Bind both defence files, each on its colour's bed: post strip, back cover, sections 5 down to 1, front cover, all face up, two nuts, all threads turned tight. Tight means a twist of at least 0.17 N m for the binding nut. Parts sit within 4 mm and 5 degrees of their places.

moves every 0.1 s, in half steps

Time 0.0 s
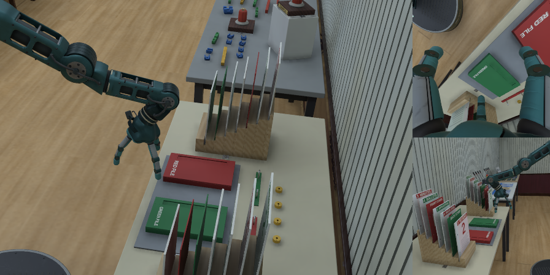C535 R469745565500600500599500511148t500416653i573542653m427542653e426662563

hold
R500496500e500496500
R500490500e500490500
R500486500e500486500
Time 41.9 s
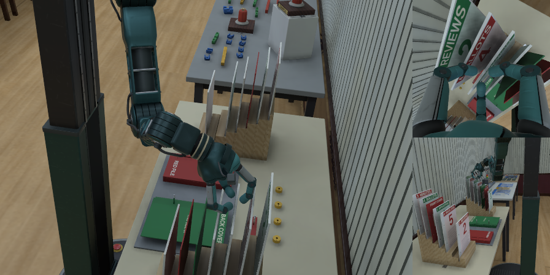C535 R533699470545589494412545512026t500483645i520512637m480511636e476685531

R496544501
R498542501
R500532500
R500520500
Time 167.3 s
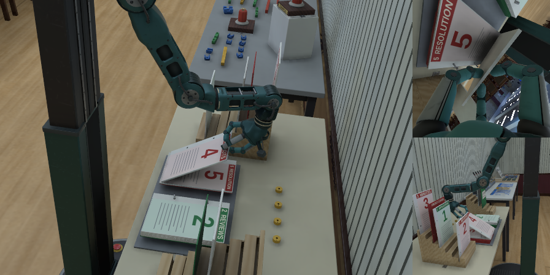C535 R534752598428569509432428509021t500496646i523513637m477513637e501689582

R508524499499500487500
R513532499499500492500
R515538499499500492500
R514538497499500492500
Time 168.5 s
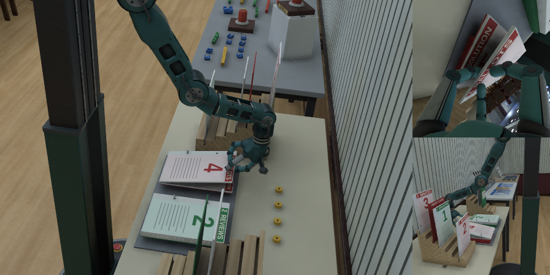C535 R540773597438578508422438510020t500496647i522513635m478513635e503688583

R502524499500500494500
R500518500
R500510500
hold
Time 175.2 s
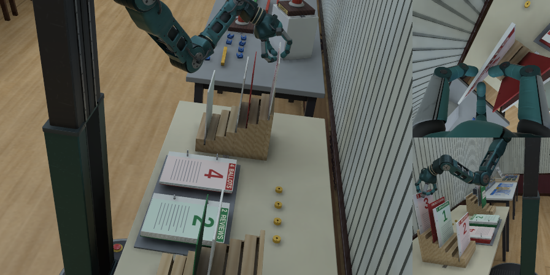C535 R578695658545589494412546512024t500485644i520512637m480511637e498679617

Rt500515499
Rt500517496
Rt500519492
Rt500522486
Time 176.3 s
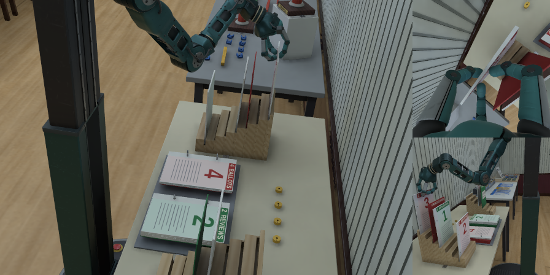C535 R578692658545589494412545512020t500496647i522513636m478513637e498678617

R512432498
R510418492
R504410471
R498414443
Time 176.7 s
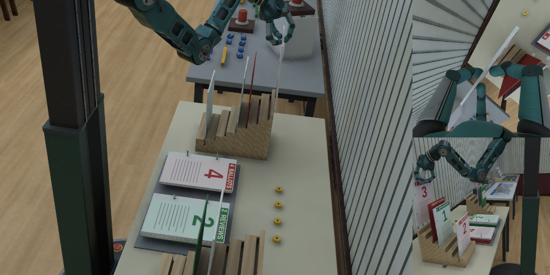C535 R579675654545589494412546512020t500496647i522513637m478513637e503673621

R491438409
R486464385
R483484372499500498500
R482494368
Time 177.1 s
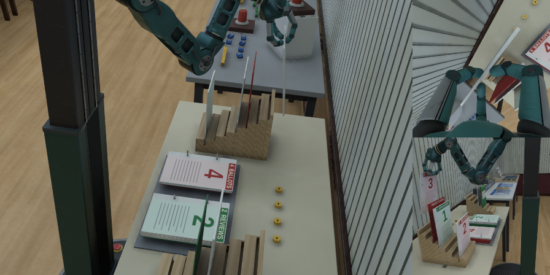C535 R577668630546589494412546512020t500496647i522513637m478513637e505677612

R482500370
R482508374500500504500
R482538391504498522500
R481572411508496544500
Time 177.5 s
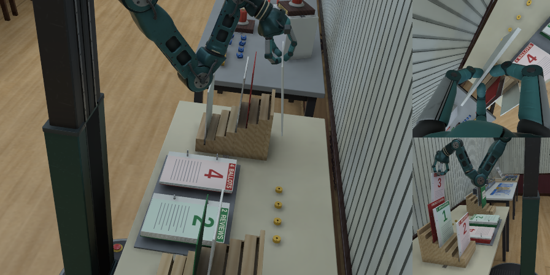C535 R572673606537593497408537512020t500496647i522513637m478513637e505684597

R479596439512494560500
R476608464515492567500
R473612485516492571500
R467612493516492571500
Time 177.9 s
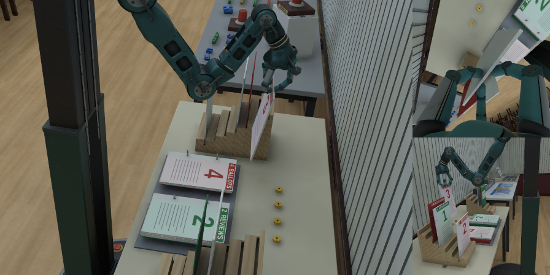C535 R566697599488599508401488508020t500496647i522513637m478513638e509684586

R461610498514494572500
R453608501514494570500
R441602503511496569500
R430598501507498568500
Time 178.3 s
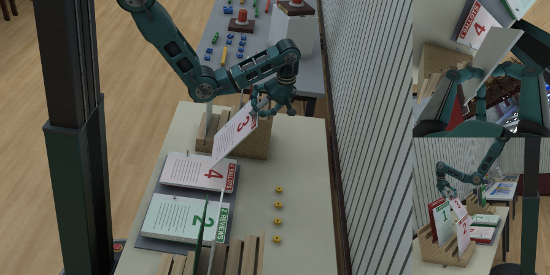C535 R553719599441579515420440501021t500496646i523513637m477513638e511683582

R418592499499500565500
R414588499494500558500
R422584498491500544500
R437578498491502531500
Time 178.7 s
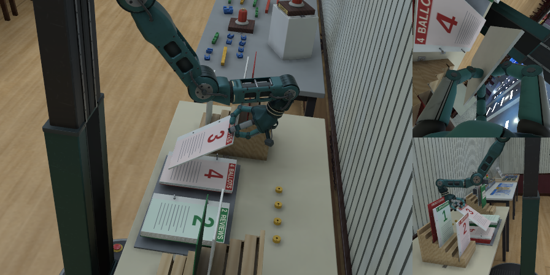C535 R536736599415552513448415504021t500496646i523513637m477513638e511684582

R465566498493502515500
R487550499
R499526498
R500510500500500500500
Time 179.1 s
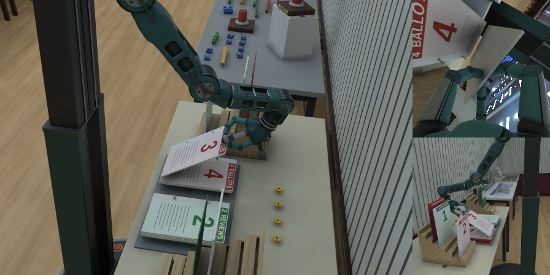C535 R533745598413548512452412506021t500496646i523513638m477513638e511683583

hold
hold
R502508499499498498500
R504516499497498499500
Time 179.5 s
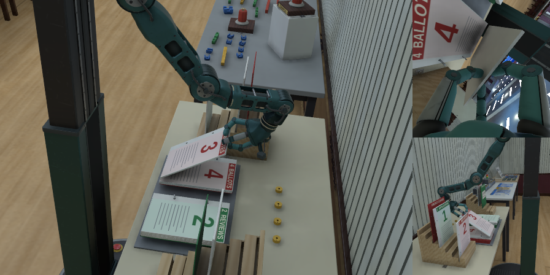C535 R533746598414549511451413507021t500496646i523513638m477513638e512683583

R506520498498498494500
R506520500498500488500
R506518500497500482500
R506516498498500477500
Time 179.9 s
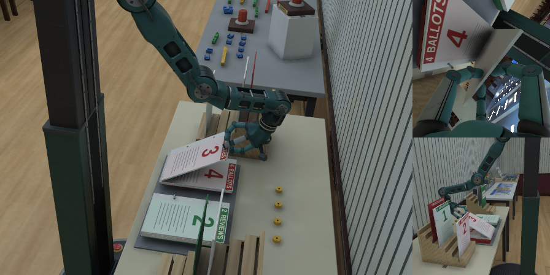C535 R534751598419557510443418508021t500497646i523513637m477513637e510684583

R506516498497500475500
R506520500497500475500
R508528499497500480500
R510536498499500485500
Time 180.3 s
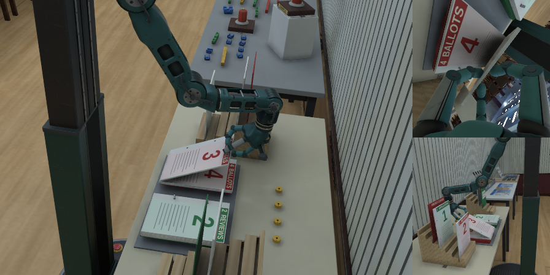C535 R536756598429570509431428509021t500496647i523513637m477513637e502688582

R508534499499500492500
R508526499500500494500
R508520499500500494500
R508522499500500494500
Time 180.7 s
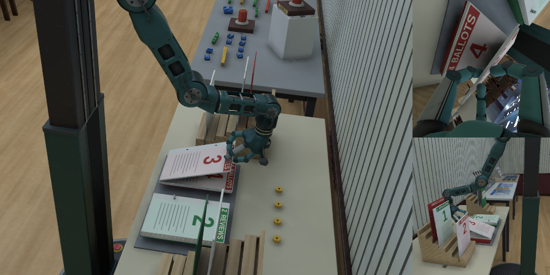C535 R538762598432573509428431509021t500496647i523513636m477513636e503688582

R506528500499500492500
R506532500499500492500
R504530499499500492500
R504526499499500492500
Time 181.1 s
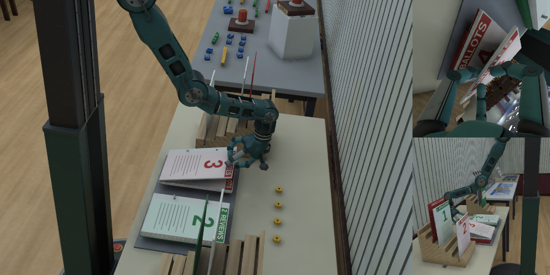C535 R539768597436576508425435510021t500496647i523513636m477513636e503688583

R504526499499500492500
R503524501500500494500
R503524501500500494500
R502522499498500494500
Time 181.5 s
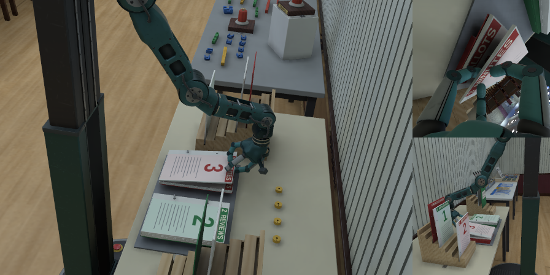C535 R540774597439579508422438510020t500496648i522513635m478513635e503688583

R502514499
hold
R500500500501500497500
hold
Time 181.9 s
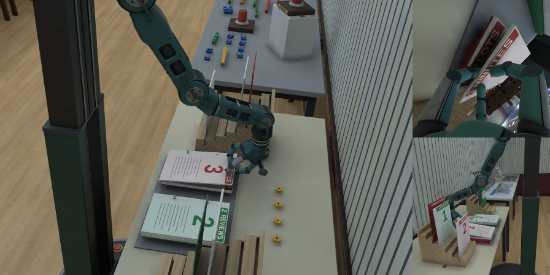C535 R540775597440580508421439510020t500496648i522513635m478513635e504688583

R500500500499500498500
R500500500
hold
Rt500515489m502499501
Rt500505496i499499500m501499500
Rt500499500i501500500m499500500
Rt500499500i501501500m499501500
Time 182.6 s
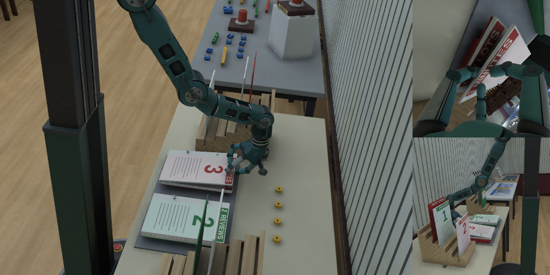C535 R540775597440580507421440510022t500494648i522513635m478513635e503688583

Rt500498499i502501500m498501500
R500500500t500498499i503502500m497502500
Rt500491497i506503503m494503503
Rt500484493i507504505m493504505
Rt500480489i504503503m496503503
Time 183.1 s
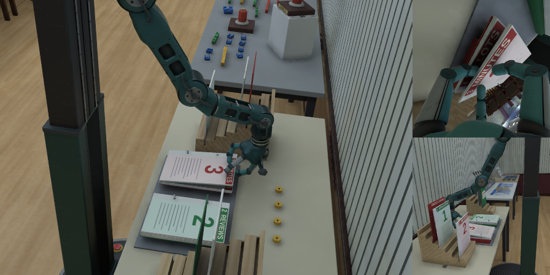C535 R540775597440580507421440510036t500485646i527516638m473516638e503688583

Rt500483486i501501499m499500499
Rt500490487i498499497m502499497
Rt500499495i497498498m503498498
Rt500506503i496498499m503498499
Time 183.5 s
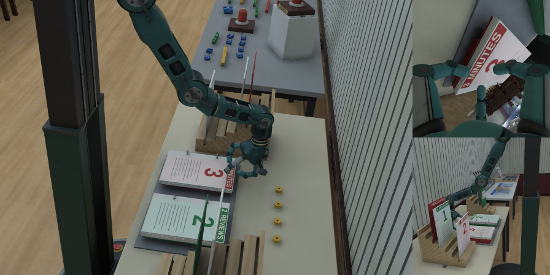C535 R540775597440580507421440510046t500469631i528516637m472516637e503688583

Rt500507505i496498500m504498500
Rt500505504i496498500m504498500
Ri496498500m504497500
R506500500499500498500t500501501i496498500m504498500
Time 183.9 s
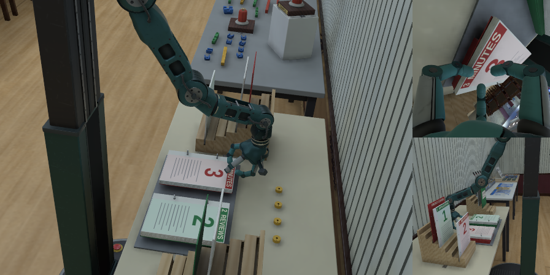C535 R540775597440580507421440510035t500476636i523513636m477513636e503688583

R520498497500500494500m503498500
R533490496498500488500
R537472497499500485500
R529452504495500482500
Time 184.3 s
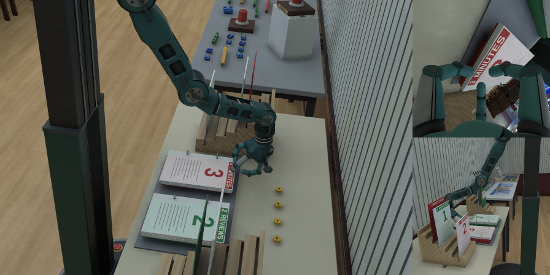C535 R546772597446584507417446511031t500477637i521512636m480512636e503688583

R511432517494500479500
R493416537491502476500
R479406551489502470500
R467400560489502466500
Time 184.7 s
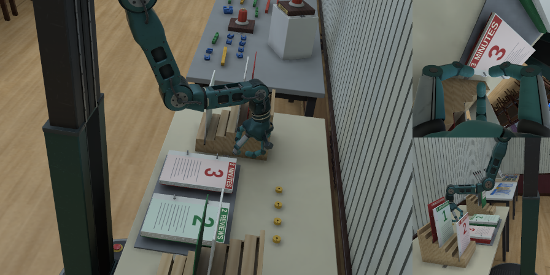C535 R547756603463593501408463515030t500477637i521512636m480512636e489693584

R457400566489502466500
R451402572491504465500
R448404578493502464500
R445408581495502464500
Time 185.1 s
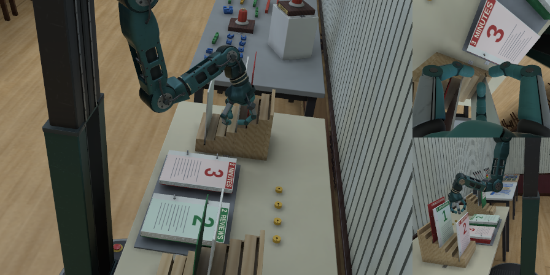C535 R538735617490599495402490518030t500477637i521512636m480512636e477696585

R440416585495500464500
R441424591497500463500
R446430600498498462500
R453438606500496461500
